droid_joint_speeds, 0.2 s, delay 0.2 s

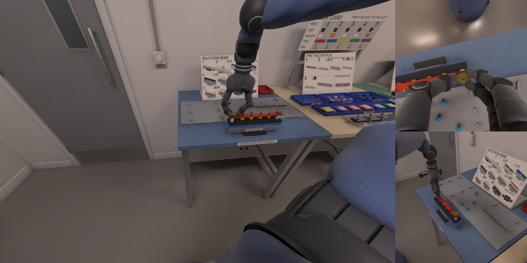R joints -9 128 19 128 -71 33 91, 529 -453 107, 0 0 -100, 61 79 0, 16, tips 0 -19 176, 15 20 178, -15 19 178. Torso joints 459. Base. Camera 129 -46 428, 69 -36 -63, -47 -88 0

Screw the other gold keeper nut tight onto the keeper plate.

[0.03, 0.02, 0.01, -0.01, -0.02, 0.04, -0.01, 0.84, 0.000, -0.006, 0.000, 0.000, 0.000, 0.000, 0.000, 0.005, 0.000, 0.000, 0.000, 0.000, 0.00]
